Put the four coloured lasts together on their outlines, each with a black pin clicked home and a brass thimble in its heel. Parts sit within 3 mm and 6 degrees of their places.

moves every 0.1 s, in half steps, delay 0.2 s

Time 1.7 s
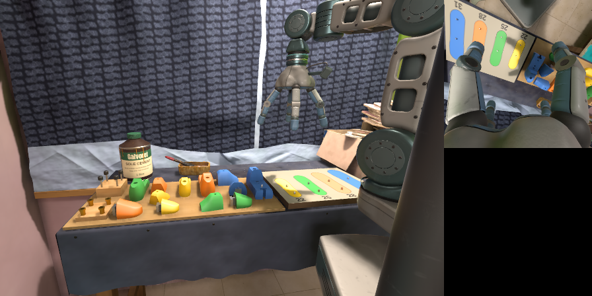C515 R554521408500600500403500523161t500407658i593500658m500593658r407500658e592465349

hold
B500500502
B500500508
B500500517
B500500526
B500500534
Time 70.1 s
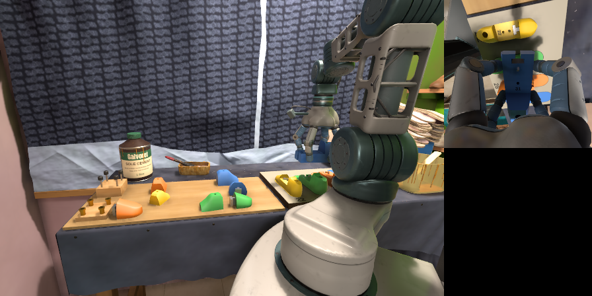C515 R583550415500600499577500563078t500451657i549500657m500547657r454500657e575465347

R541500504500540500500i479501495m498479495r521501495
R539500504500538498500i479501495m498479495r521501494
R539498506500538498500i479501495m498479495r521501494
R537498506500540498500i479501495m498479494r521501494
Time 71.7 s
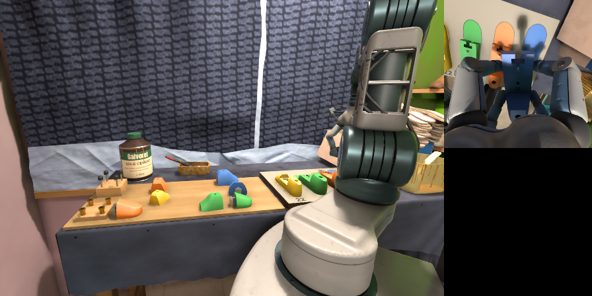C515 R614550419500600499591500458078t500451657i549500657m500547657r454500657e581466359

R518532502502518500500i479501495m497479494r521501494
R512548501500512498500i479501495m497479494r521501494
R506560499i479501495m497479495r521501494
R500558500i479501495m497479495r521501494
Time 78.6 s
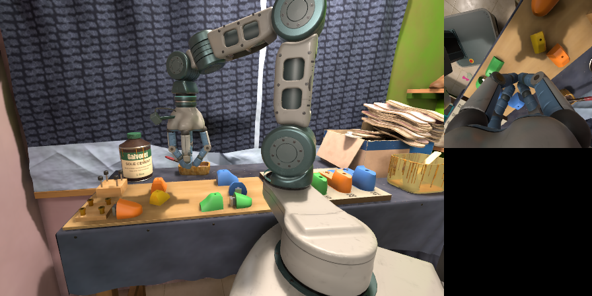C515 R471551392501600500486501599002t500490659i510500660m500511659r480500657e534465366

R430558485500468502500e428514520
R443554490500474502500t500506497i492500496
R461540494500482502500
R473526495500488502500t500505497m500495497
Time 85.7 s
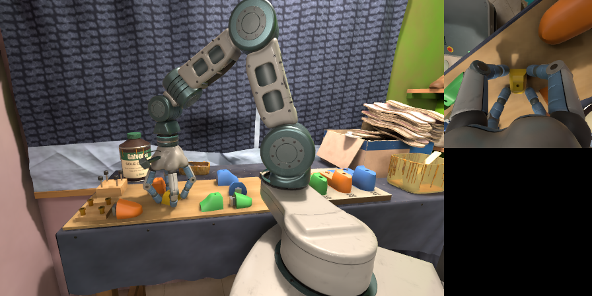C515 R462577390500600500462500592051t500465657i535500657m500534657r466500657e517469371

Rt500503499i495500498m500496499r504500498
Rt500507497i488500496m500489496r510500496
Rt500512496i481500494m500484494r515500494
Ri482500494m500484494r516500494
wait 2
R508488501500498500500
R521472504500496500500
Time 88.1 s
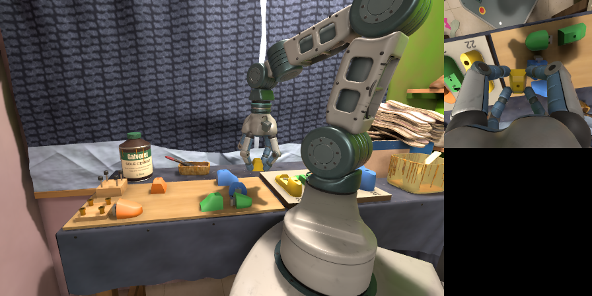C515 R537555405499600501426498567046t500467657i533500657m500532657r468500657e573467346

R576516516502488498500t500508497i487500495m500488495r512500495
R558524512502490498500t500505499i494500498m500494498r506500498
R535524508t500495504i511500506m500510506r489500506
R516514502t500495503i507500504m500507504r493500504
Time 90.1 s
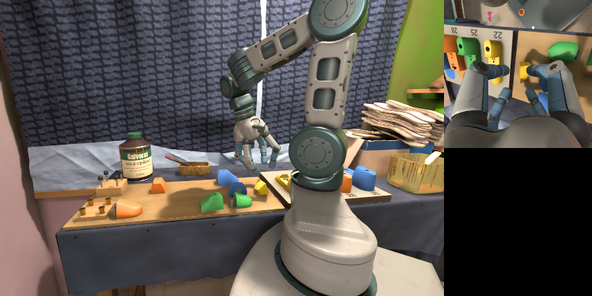C515 R529559404537593500419532549054t500464657i536500657m500536657r464500657e552465364

R498522500
R500510500
hold
hold
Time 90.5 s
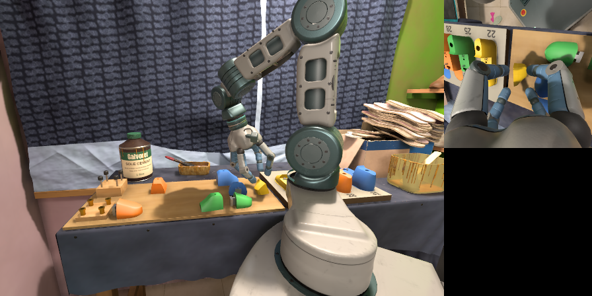C515 R528564404538593499419533548054t500464657i536500657m500536657r464500657e549465366

R502502500
R502506500
R504510500
R504510500
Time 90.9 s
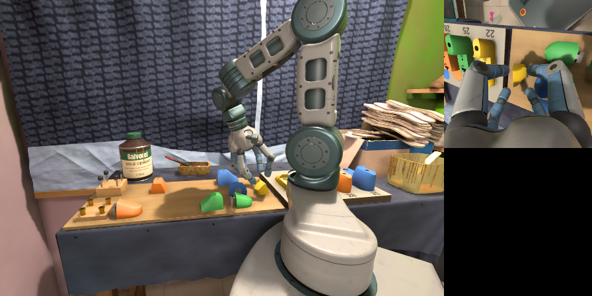C515 R528564404537593499419533549054t500464657i536500657m500536657r464500657e549465366

R506510499
R504510500
R504510500
R504510500
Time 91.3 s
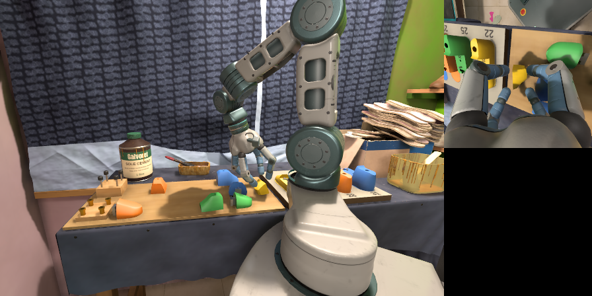C515 R529566404537593499419533548054t500464657i536500657m500536657r464500657e549466366

R504512500
R504512500
R504510502
R504510502502500500500
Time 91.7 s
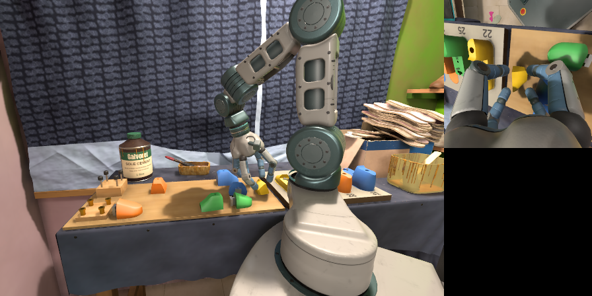C515 R530569404537593499419533548054t500464657i536500657m500536657r464500657e548466367

R504510500
R504510498
R506510499
R506512499
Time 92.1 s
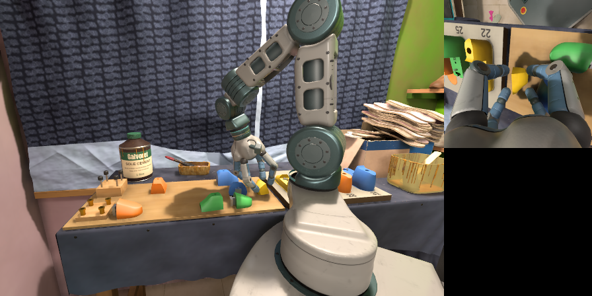C515 R531571404538593500419533549054t500464657i536500657m500536657r464500657e548466367

R504510500
hold
hold
Rt500502500i498500500m500498500r502500500
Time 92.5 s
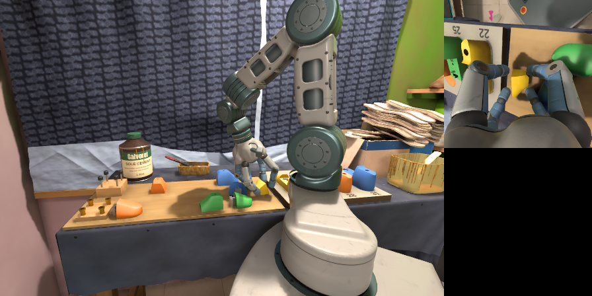C515 R532573404537593500419533549053t500464657i536500657m500536657r464500657e547466368

Rt500505500i495500500m500496500r505500500
Rm500496500
Rt500505500i495500500m500496500r505500500
Rt500505500i495500500m500496500r505500500
Rt500505500i495500500m500496500r505500500
Rt500505500i499500500m500501500r499500500
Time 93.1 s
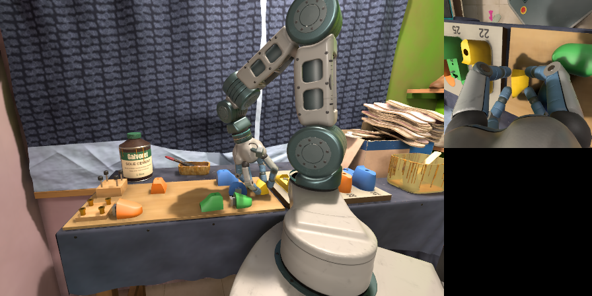C515 R532573404537593500419533549044t500470657i531500658m500532657r469500657e547466368

Rt500503499i494500498m500494498r506500498
Rt500508496i486500494m500486494r513500494
Rt500512494i479500490m500478491r520500491
Rr518500492
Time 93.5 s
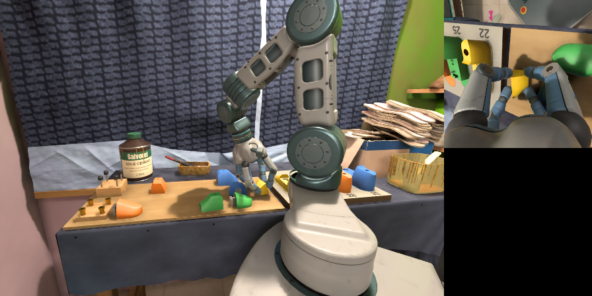C515 R532573404537593500419533549041t500472658i530500658m500532657r471500657e547466368

hold
Rr516500493
hold
hold
R500488500
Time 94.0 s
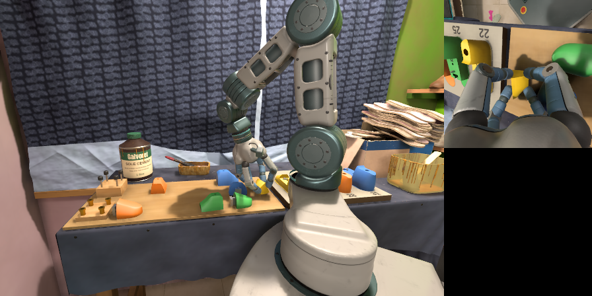C515 R532573404537593500419533549038t500474656i528500657m500531657r473500656e547466368

R500474500
R500452500
R498434500
R494430501496498502500
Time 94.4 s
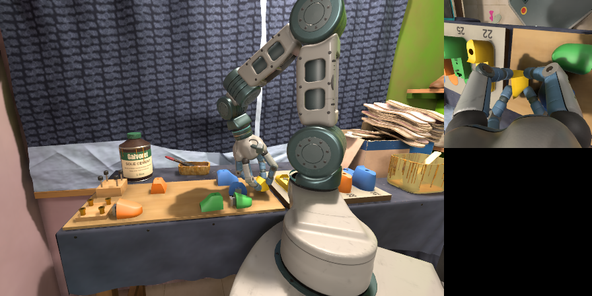C515 R532566404537593500419532549038t500474656i528500657m500531657r473500656e550465366

R486438499492498505500
R476454499489496511500
R466470500486492516500i481501491m501479491r515501493
R456484501480490522500i481501491m501479491r515501493
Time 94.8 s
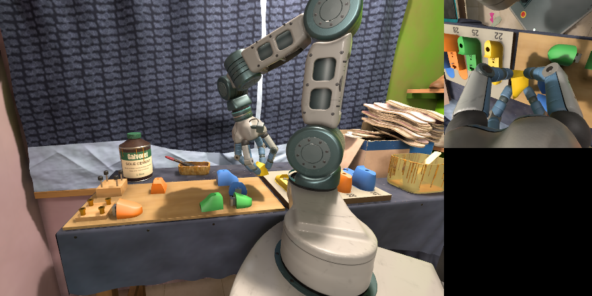C515 R529555404533594497416530546038t500474656i528500657m500531657r473500656e555465362

R448494501479488526500i481501491m501479491r515501493
R446498500477488529500i481502492m501479491r515501494
R445500498477488531500i481502492m501479491r515502494e491502525
R444500500479488532500i481502492m501479491r515502494
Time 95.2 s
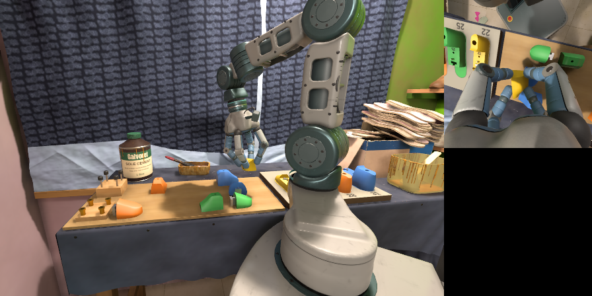C515 R518553403517597485409521535038t500474656i528500657m500531657r473500656e554465364

R446500500479488534500i480502491m502479491r515502494
R443502498479488534500i480502491m502479491r515502494
R443502498480488536500i480502491m502479491r515502494
R445502498480488536500i480502491m502479491r515502494
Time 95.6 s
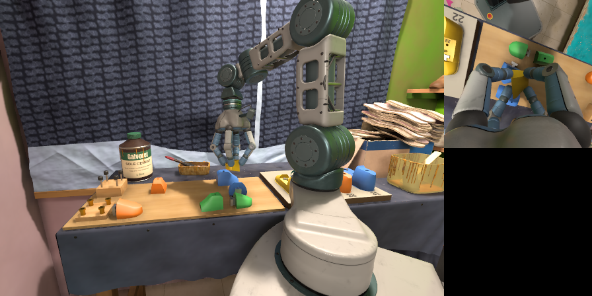C515 R505553402495595470403502523038t500474656i528500657m500531657r473500656e550466371

R443502498482488536500i480502491m502479491r515502494
R441502498482490536500i480502491m502479491r515502494
R441502498484490536500i480502491m502479490r515502493
R443502498484490536500i480502491m502479490r515502493
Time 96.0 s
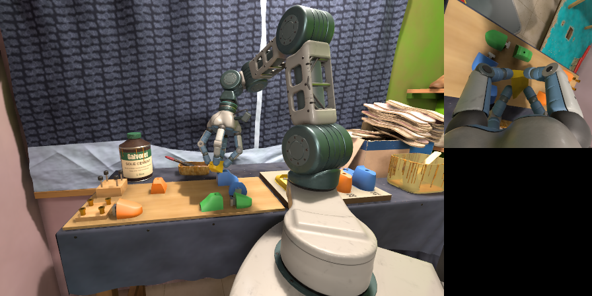C515 R494553402477588458403483516038t500474656i528500657m500531657r473500657e546469382

R443502498486490536500i480503491m502479491r515502494
R448502499486492536500i480503491m502479491r515503494
R451506497487494532500i480503491m502479491r515503494
R462516498491496527500t500510496i480503491m502479491r515503494
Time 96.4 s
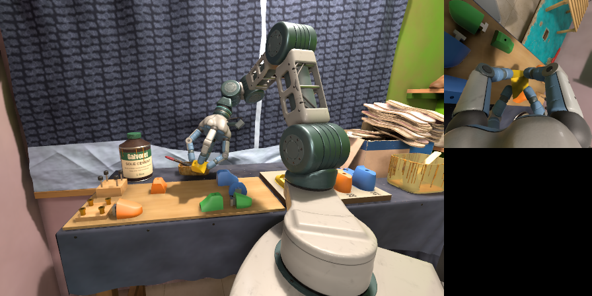C515 R480553401459574446410458512038t500474656i528500657m500530657r473500657e542473393

R470530499494496521500i480503491m502479491r515503494
R482544500495498515500i480503491m502479491r515503494
R488554499497498508500i480503491m502479491r515503494
R496552498i480503491m502479491r515503494
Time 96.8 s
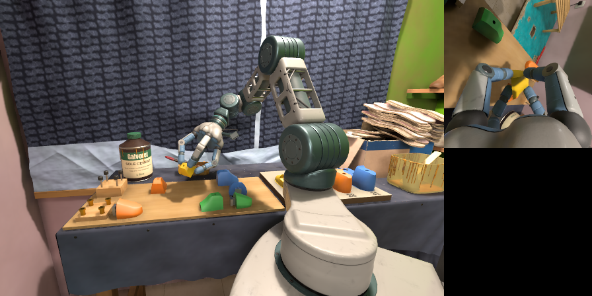C515 R475560401451565442416447512038t500474657i528500657m500530657r473500657e539478401

R498544500i480503491m503479491r515503494
R500530500i480503491m503479491r515503494
R500518500i480503491m503478491r515503494
R502508500i480503491m503478491r515503494
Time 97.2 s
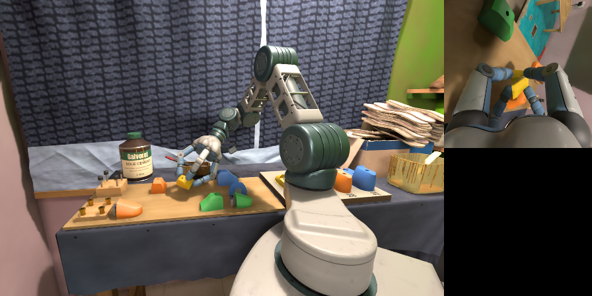C515 R474568401450564441417446512038t500474657i528500657m500530657r473500657e537482405

Ri480503491m503478491r515503494
R500500500i480503491m503478490r515503494
Ri480503491m503478490r514503494
Ri480503491m503478490r514503494
R500502500i480503491m503478490r514503494
R500506498i480503491m503478490r514503494
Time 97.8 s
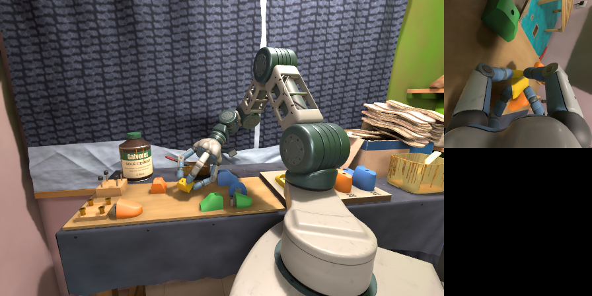C515 R474569401450564442417446511038t500474657i528500657m500530657r473500657e537482405

R500510498i479503491m503478490r514503494
R500512500500502500500i479503491m503478490r514503494
R500512500t500509496i479503491m503478490r514503494
R500508500i479503490m503478489r514503494
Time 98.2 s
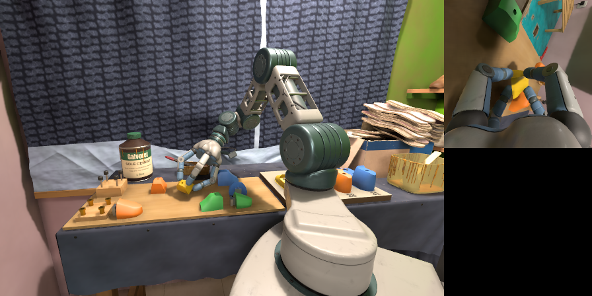C515 R474571401450564442417446512038t500474657i528500657m500530657r473500657e537483406

R500502500502500500500i479503490m503478489r514503494
R500500500i479503490m503478490r514503494
Ri479503490m503478490r514503494
Ri479503490m503478490r514503494
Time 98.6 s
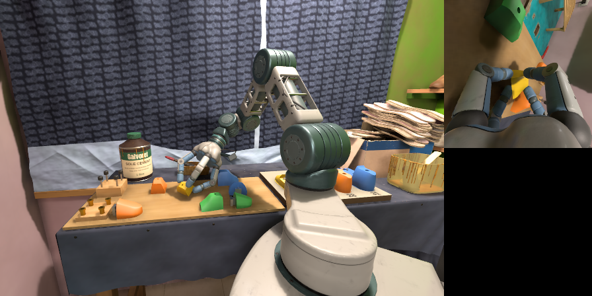C515 R474572401450565443417446512038t500473656i528500657m500530657r473500657e537483405

Rt500506497i486502494m502485494r509502496
Rt500501499i497501499m501497499r502501499
Rt500498500i502500500m500502500r499500500
Rt500497500i504500500m500503500r497500500
Rt500494501i506500500m500505500r493500500
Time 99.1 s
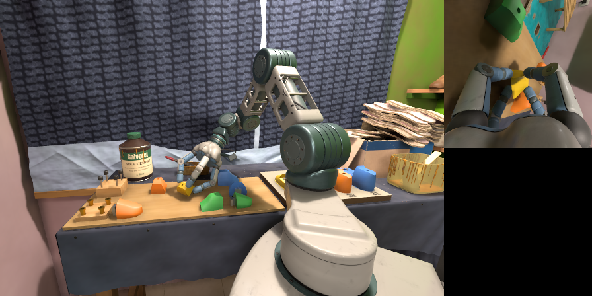C515 R474572401450565443417446512042t500472656i530500657m500532657r471500657e537483405

Rt500493501i506500500m500505500r493500500
Ri504500500m500502500
hold
R502498502
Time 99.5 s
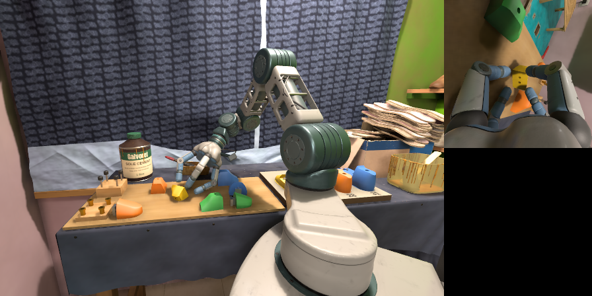C515 R474572401450565443417446512052t500465657i535500657m500536657r465500657e537483405

R505492506
R509486511t500497500i503500500m500503500r497500500
R514478515
R516472518t500495500i505500500m500505500r495500500
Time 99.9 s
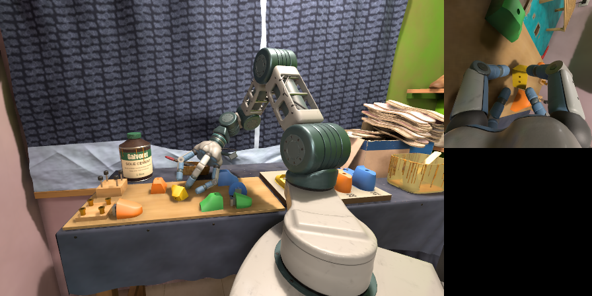C515 R475570402450565443417446512055t500463657i537500657m500537657r463500657e538483405

R518468522
R516468520
R509480511502500500500
R502490502504500496500
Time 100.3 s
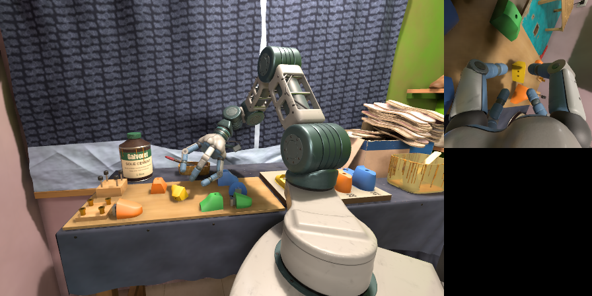C515 R479563406450565443417446512063t500459657i541500657m500541657r459500657e541482405

R498492498509500491500
R498488498513500489500
R500486498518500484500
R500484498522500482500
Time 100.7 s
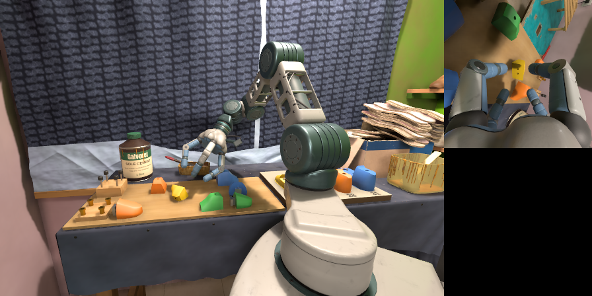C515 R479562406454572448413451508063t500459657i541500657m500541657r459500657e540478400

R496484496524500479500
R498486496524500479500e501476448
R498486498524498479500
R500486500524500479500
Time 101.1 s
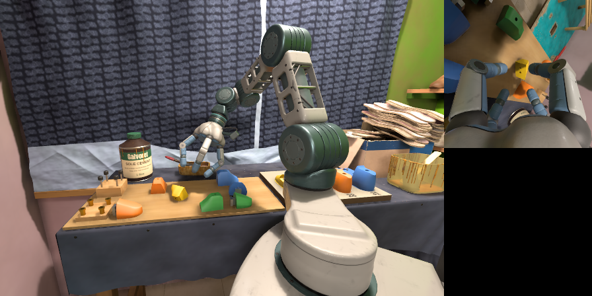C515 R479559406464584460408462502063t500459657i541500657m500541657r459500657e540472389

R496490498524500477500
R496490496524500479500
R498492496524500479500
R500494496524500479500
